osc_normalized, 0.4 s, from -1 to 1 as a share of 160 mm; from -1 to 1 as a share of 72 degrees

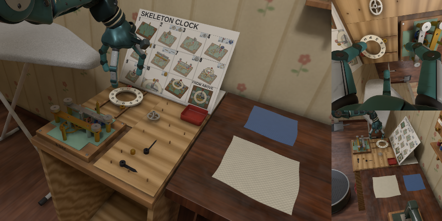R 520 231 906, 0 1 -100, -97 26 0, 99, tips 0 -60 153, 49 29 153, -48 28 153. Base. Camera 169 -356 1263, 56 59 -58, 76 -64 9

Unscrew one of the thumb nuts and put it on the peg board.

[-0.285, -0.267, -0.031, -0.002, 0.000, -0.518, 0.05, 0.000, 0.060, 0.000, -0.071, -0.041, 0.000, 0.072, -0.042, 0.000, 0.000, 0.000, 0.000]
